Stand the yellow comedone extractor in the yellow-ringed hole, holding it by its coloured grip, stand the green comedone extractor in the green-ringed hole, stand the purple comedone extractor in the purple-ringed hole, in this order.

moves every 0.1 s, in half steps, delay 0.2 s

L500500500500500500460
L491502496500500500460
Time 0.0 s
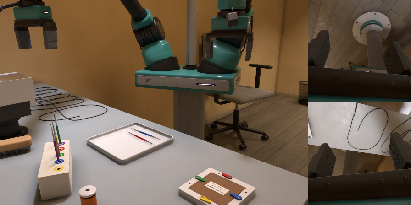C517 R413515437500600500409500542094 L549524427500600499409500542094

L477504486498502501460
L451508472495506503460
L428512458492508506460
L409516450490510508460
L406516445489512510460
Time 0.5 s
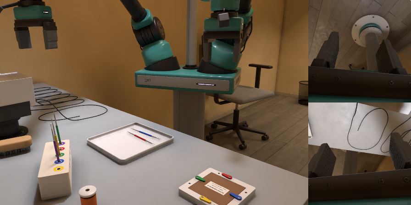C517 R413515437500600500409500542094 L541525423498600497411500545061

L404516444487514511467
L402516444485514511500
L398516443485516511500
L399516441485516513500
L402516444485516513500
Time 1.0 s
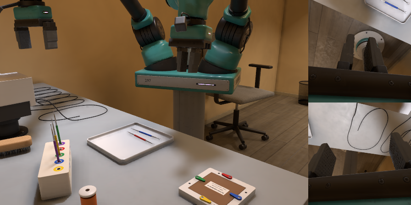C517 R413515437500600500409500542094 L515530408488598486417498555016

L402516446485516513500
L402518444485516513500
L405520442485516513500
L403524442485514513500
L404530444485514511500
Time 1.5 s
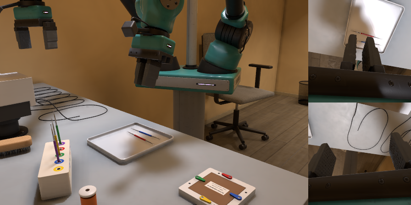C517 R413515437500600500409500542094 L488534392475594476427498568014

L412538446487512509500
L420544448489510510500
L436542456492508508500
L461534472495506505500
L481522483495504503500
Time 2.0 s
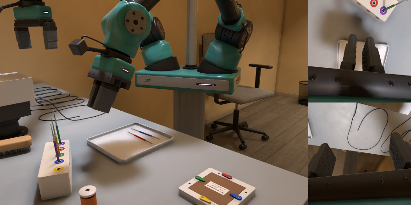C517 R413515437500600500409500542094 L464544377464588470435499576014

hold
hold
L500500500
hold
L497504497
L492508492500498500500
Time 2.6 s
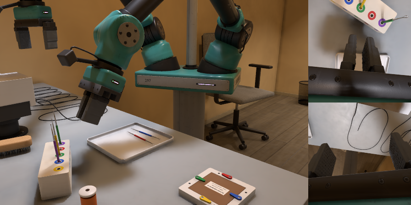C517 R413515437500600500409500542094 L460548374461587468437500578014

L479516483500496498500
L469524474499496498500
L462530468499496498500
L461532466
L468526472498498500500
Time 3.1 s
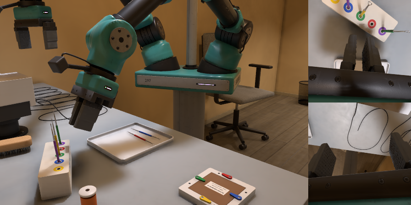C517 R413515437500600500409500542094 L456551371463587468436501576014

L478518480
L488508491
L495504497
hold
hold
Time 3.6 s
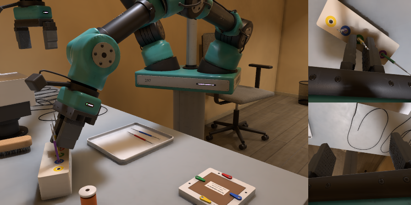C517 R413515437500600500409500542094 L448557364464587466434502575014

hold
L500500500500496500500
L500500498500492500500
L500500500500494500500
hold
L500500500
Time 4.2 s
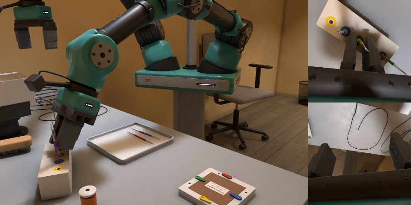C517 R413515437500600500409500542094 L448557364465587465432502573014

hold
L500500500500498500500
L500500500500496500500
L500500500500496500500
hold
L500500500500498500500
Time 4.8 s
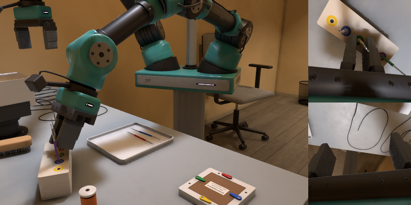C517 R413515437500600500409500542094 L448557364466587464430502572014

hold
hold
L500500500500500500486
hold
hold
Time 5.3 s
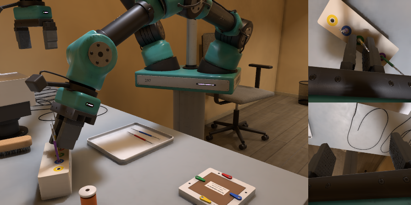C517 R413515437500600500409500542094 L448557364467587464429502571014

hold
L502500500500502502500
L502500499499508506500
L504498499498512510500
L502488500498510508500
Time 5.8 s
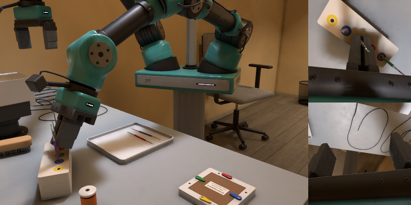C517 R413515437500600500409500542094 L449557364466587464430502571003

L500472500
L500448500
L502428500
L512428503
L522436503
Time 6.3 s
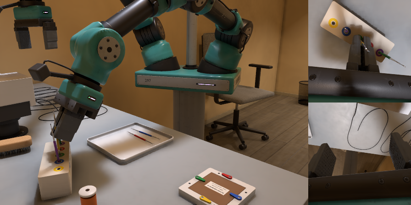C517 R413515437500600500409500542094 L449551364459584465434500575003

L526452494
L524472479
L522490460
L518498451
L508514459
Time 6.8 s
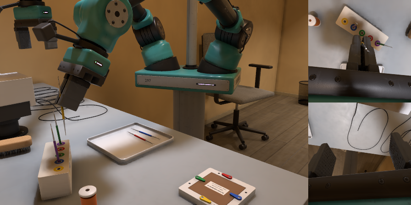C517 R413515437500600500409500542094 L455535361459584465434500575003

L500526475
L498538489
L501538496
L500532500
L498520500
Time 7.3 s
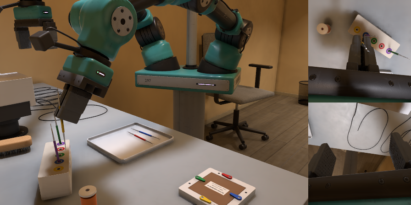C517 R413515437500600500409500542094 L457540354460585465434500575003

hold
hold
hold
hold
L499502498
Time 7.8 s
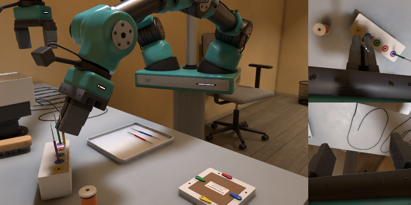C517 R413515437500600500409500542094 L456545353460584465434500575003

L495502495
L493502494
L491502494
L492502492
L492504492
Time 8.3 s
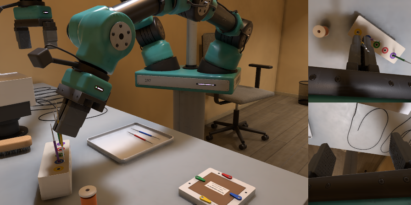C517 R413515437500600500409500542094 L455546352460585465434500575003

L492502492
L493504494
L497508497
L498512500
L500512500
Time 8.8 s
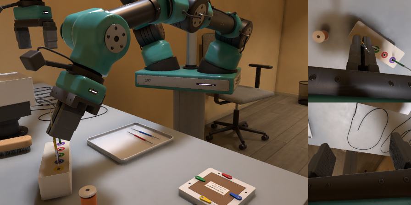C517 R413515437500600500409500542094 L453546350460585465434500575003

L500510500
L500510500
L500512500
L500512500
L500510500
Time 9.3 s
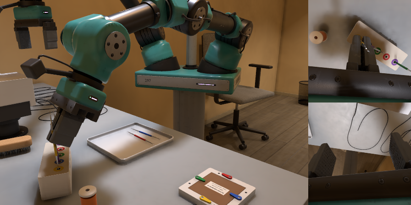C517 R413515437500600500409500542094 L453550350460585465434500575003

L500510500
L500512500
L500512500
L500510500
L500510500
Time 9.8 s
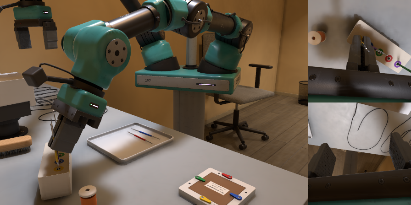C517 R413515437500600500409500542094 L453553350460585465434500575003

L500512500
L500512500
L500510500
L500510500
L500508500
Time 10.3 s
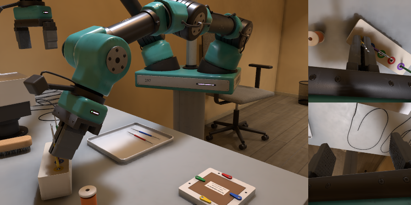C517 R413515437500600500409500542094 L453556351460585465434500575003

L500504500
hold
hold
L500500500500500500511
hold
hold
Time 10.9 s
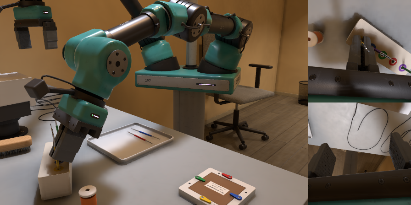C517 R413515437500600500409500542094 L453557350460585465434500575003

hold
L503498503
L510496509
L521490515
L529488523
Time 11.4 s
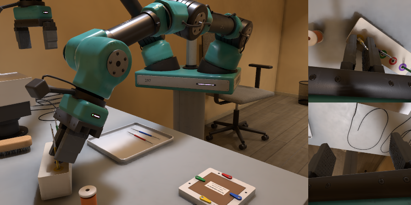C517 R413515437500600500409500542094 L454557351460584465434500575014

L527486531500500498500
L514488538
L497492555501500496500
L484498574
L474500591501500496500
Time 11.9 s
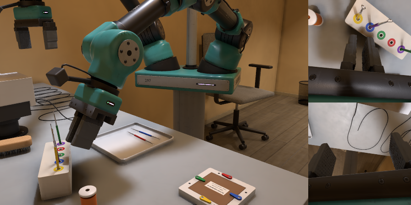C517 R413515437500600500409500542094 L459554361461585465434501575014

L474500592501500496500
L474502576501500496500
L480506542503500497500
L480510516
L477510492500500498500
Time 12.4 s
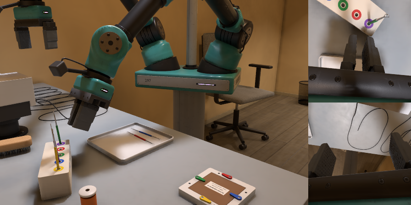C517 R413515437500600500409500542094 L452554381464587466434502575014

L477512482
L478510480
L479508483
L484504488
L491502494
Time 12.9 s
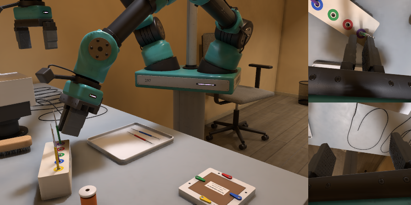C517 R413515437500600500409500542094 L446557378465587466434503575014

hold
L500502500
hold
hold
L500500500500504500500
L500500500500508500500
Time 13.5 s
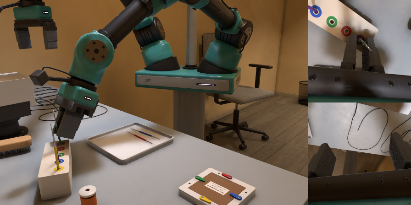C517 R413515437500600500409500542094 L445557377465587466434503575014

hold
hold
hold
L500500500500504500500
L498500500500508500500
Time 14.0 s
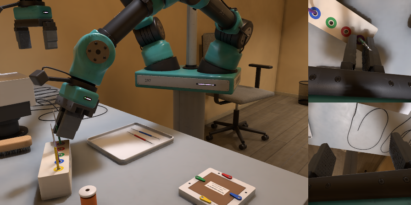C517 R413515437500600500409500542094 L445557377463587467437503578014

L500500502500506500500
L500500502
hold
hold
L500500500500500500486
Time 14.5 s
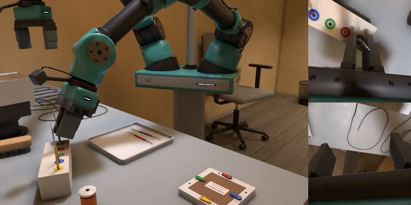C517 R413515437500600500409500542094 L445557377462587469440503580014

hold
hold
hold
L500500500500500502500
L502500499499492506500
L502498499497486512500
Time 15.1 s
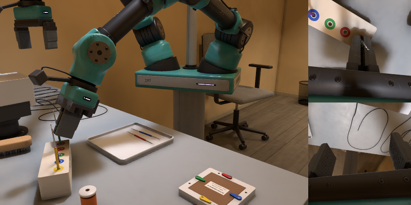C517 R413515437500600500409500542094 L445557377462587469440503580003

L502486500498490510500
L502472500499496504500
L500450500
L500436500
L506442493
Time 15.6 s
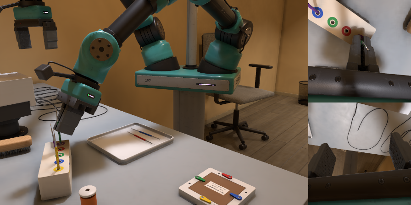C517 R413515437500600500409500542094 L445554377459584465434500576003

L516466483
L533484456
L542500438
L527514457
L506518485
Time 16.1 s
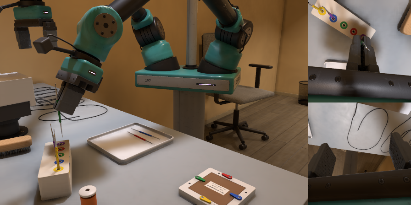C517 R413515437500600500409500542094 L449542373459584465434500575003

L498514500
hold
hold
hold
L498500500
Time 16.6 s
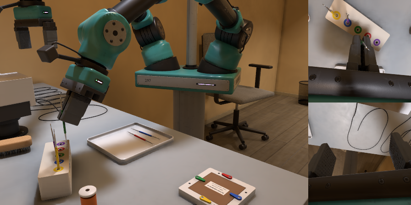C517 R413515437500600500409500542094 L452545367459584465434500575003

L497500497
L493502494
L492502492
L492502492
L492502492
L492504492
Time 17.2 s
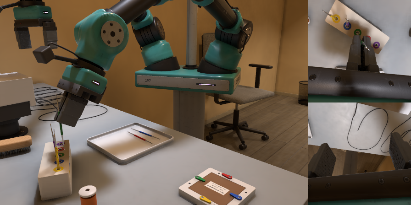C517 R413515437500600500409500542094 L451546366459584465434500575003

L494502492
L495504495
L498510500
L500512500
L500510500
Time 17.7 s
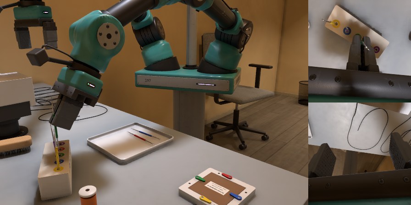C517 R413515437500600500409500542094 L449547364459584465434500575003

L500510500
L500510500
L500512500
L500512500
L500512500
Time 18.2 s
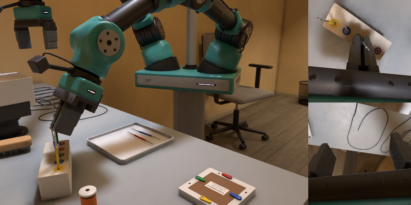C517 R413515437500600500409500542094 L449550364459584465434500575003

L500510500
L500510500
L500512500
L500512500
L500512500
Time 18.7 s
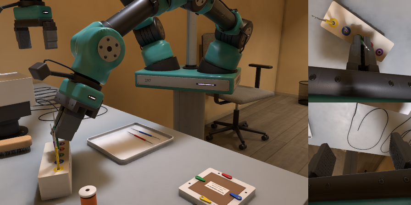C517 R413515437500600500409500542094 L449553364459584465434500575003

L502512500
L502510500
L500510500
L500512500
hold
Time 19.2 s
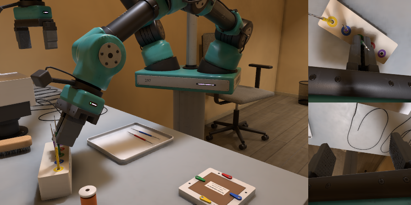C517 R413515437500600500409500542094 L449556364459584465434500575003

L500502500
hold
hold
L500500500502500500512
hold
hold
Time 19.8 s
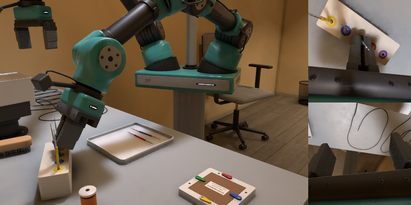C517 R413515437500600500409500542094 L449557364459584465434500575009

hold
hold
L505498505
L514494511
L523488518
L529486523
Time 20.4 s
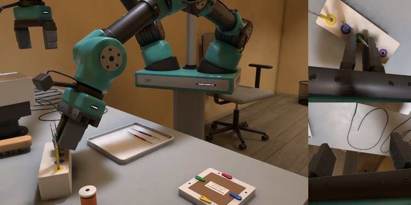C517 R413515437500600500409500542094 L450557365459584465434499575015

L528486513501500496500
L522490493501500494500
L512498476501500494500
L504502466502500492500
L491510467
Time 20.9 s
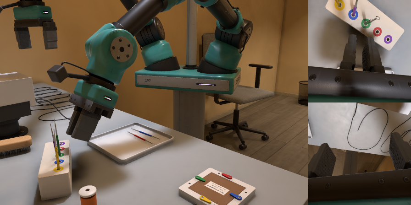C517 R413515437500600500409500542094 L457554367461586466434501575015

L480512473
L476512478
L477510482
L483506486
L488504489
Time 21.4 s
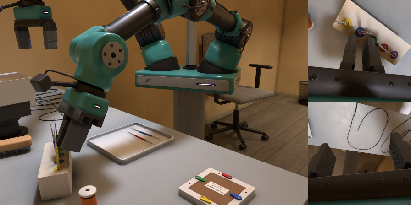C517 R413515437500600500409500542094 L453557359464587466434502575015

L493502494
hold
hold
L500502500500500500485
hold
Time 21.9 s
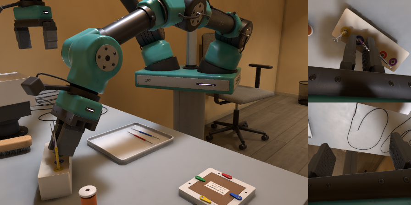C517 R413515437500600500409500542094 L451557357464587466434502575015

hold
hold
hold
L500500500499500504500
L502498500498500510500
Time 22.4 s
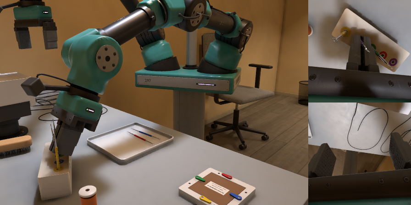C517 R413515437500600500409500542094 L451557357464587466434502575003

L504488501498500510500
L502474500
L500454500
L500434500
L510426502
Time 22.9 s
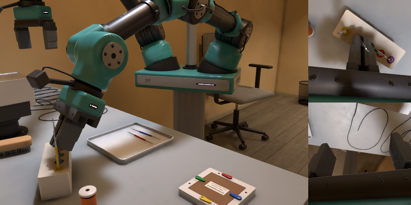C517 R413515437500600500409500542094 L451552357459584465434500575003

L521428507
L521446517
L511470529
L498484543
L489490553
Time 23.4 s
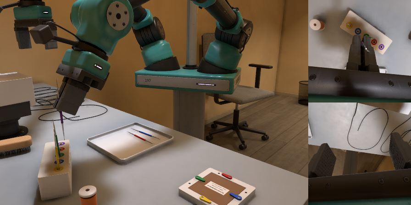C517 R413515437500600500409500542094 L455537360459584465434500575003

L482498559
L482506559
L481516555
L480526549
L487534530
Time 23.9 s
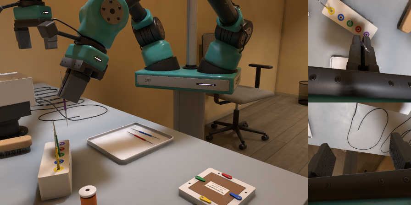C517 R413515437500600500409500542094 L451536375459584465434500575003

L498540510
L500534500
L500520498
L500510500
hold
